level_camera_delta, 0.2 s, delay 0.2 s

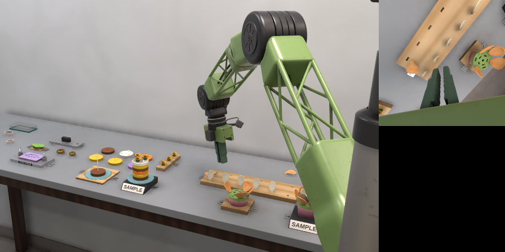R 128 604 1373, 17 98 -13, 50 -20 -84, 9. Base. Camera 695, 1 32 95, 100 -2 0

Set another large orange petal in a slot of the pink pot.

R496508541520515458509 B500500500
